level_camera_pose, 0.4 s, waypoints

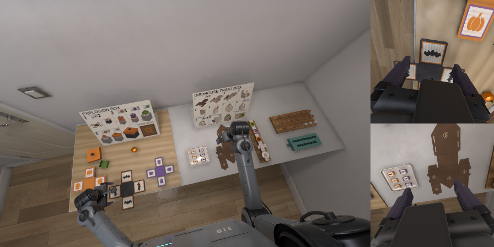R 247 787 198, 0 100 0, 98 0 20, 94. L -455 908 -100, 0 100 0, -16 0 99, 94. Base. Camera 988, 0 93 36, 100 0 0
R562697299500600500598500520094 L386727225500600500484500599094 B500500500

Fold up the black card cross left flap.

L386718225500600500483499599094
